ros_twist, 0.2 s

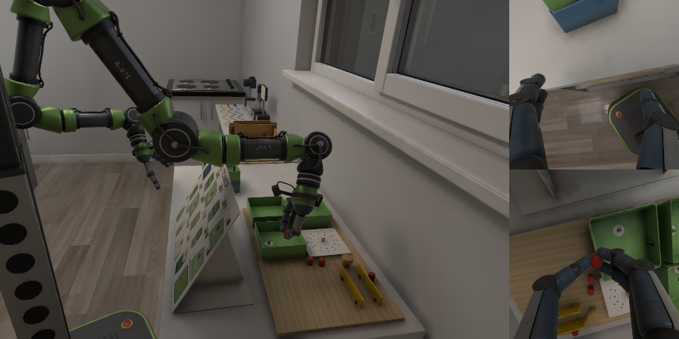R 493 -469 996, -14 21 -97, 53 84 10, 7, tips 0 -12 144, 12 12 147, -12 13 146. L 360 131 947, 51 -19 -84, -60 -77 -19, 126, tips 0 75 145, 12 -74 147, -12 -74 147. Base. Camera -21 -1022 1513, 53 74 -41, 83 -56 5

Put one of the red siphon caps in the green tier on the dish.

right_twist: {linear: {x: 0.066, y: 0.137, z: 0.097}, angular: {x: -0.02, y: -0.19, z: 0.64}}
right_gripper: {position: 0.000}
right_thumb: {thumb_x: 0.000, thumb_y: 0.000, thumb_z: 0.000}
right_index: {index_x: 0.000, index_y: 0.000, index_z: 0.000}
right_middle: {middle_x: 0.000, middle_y: 0.000, middle_z: 0.000}
left_twist: {linear: {x: 0.000, y: 0.000, z: 0.000}, angular: {x: 0.00, y: 0.00, z: 0.00}}
left_gripper: {position: 0.126}
left_thumb: {thumb_x: 0.000, thumb_y: 0.000, thumb_z: 0.000}
left_index: {index_x: 0.000, index_y: 0.000, index_z: 0.000}
left_middle: {middle_x: 0.000, middle_y: 0.000, middle_z: 0.000}
cmd_vel: {linear: {x: 0.000, y: 0.000}, angular: {z: 0.00}}
